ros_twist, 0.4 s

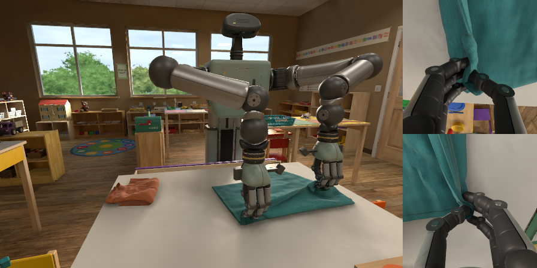R 583 -126 825, 10 0 -100, 99 13 10, 2, tips 0 -8 145, 23 -2 145, 0 12 148, -23 -1 144. L 514 161 851, 6 1 -100, -100 7 -5, 2, tips 0 7 143, 23 -5 145, 0 -13 147, -23 -3 144. Base. Camera 1040 -358 1167, -96 18 -23, 18 98 0

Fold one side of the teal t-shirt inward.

right_twist: {linear: {x: -0.014, y: -0.003, z: -0.019}, angular: {x: 0.02, y: -0.04, z: 0.00}}
right_gripper: {position: 0.000}
right_thumb: {thumb_x: 0.000, thumb_y: 0.000, thumb_z: 0.000}
right_index: {index_x: 0.000, index_y: 0.000, index_z: 0.000}
right_middle: {middle_x: 0.000, middle_y: 0.000, middle_z: 0.000}
right_ring: {ring_x: 0.000, ring_y: 0.000, ring_z: 0.000}
left_twist: {linear: {x: -0.057, y: -0.008, z: -0.042}, angular: {x: 0.01, y: -0.06, z: 0.11}}
left_gripper: {position: 0.000}
left_thumb: {thumb_x: 0.000, thumb_y: 0.000, thumb_z: 0.000}
left_index: {index_x: 0.000, index_y: 0.000, index_z: 0.000}
left_middle: {middle_x: 0.000, middle_y: 0.000, middle_z: 0.000}
left_ring: {ring_x: 0.000, ring_y: 0.000, ring_z: 0.000}
cmd_vel: {linear: {x: 0.000, y: 0.000}, angular: {z: 0.000}}
